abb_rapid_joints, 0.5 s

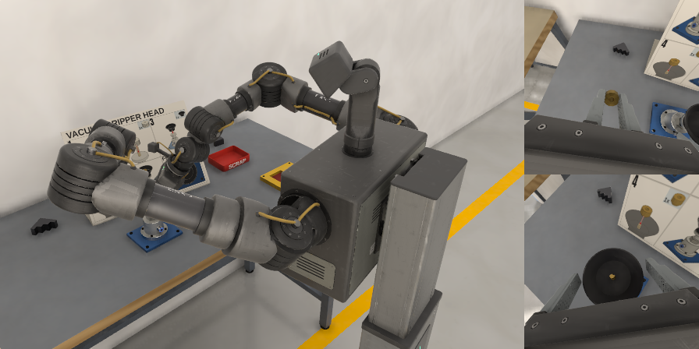R joints 103 -4 -107 84 -49 -18 -38, 620 128 141, 53 38 -75, 58 -82 -1, 110. L joints 124 41 -123 108 -60 -17 143, 646 328 220, 64 8 -76, -10 -98 -18, 22. Torso joints 710. Base. Camera -357 896 968, 51 -68 -53, -80 -60 0
T_ROB_R: MoveAbsJ [103.1,-3.8,-106.7,84.4,-49.0,-18.3,-37.6], vmax, fine, tool0;
T_ROB_R: g_MoveTo 110.0;
T_ROB_L: MoveAbsJ [123.8,41.3,-122.7,107.9,-59.7,-17.2,143.3], vmax, fine, tool0;
T_ROB_L: g_MoveTo 22.3;
Set_torso [710.0];
Set_base [0.0,0.0,0.0];

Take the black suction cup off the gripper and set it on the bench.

T_ROB_R: MoveAbsJ [103.1,-3.7,-106.7,84.6,-49.0,-18.3,-37.5], vmax, fine, tool0;
T_ROB_R: g_MoveTo 86.9;
T_ROB_L: g_MoveTo 13.2;
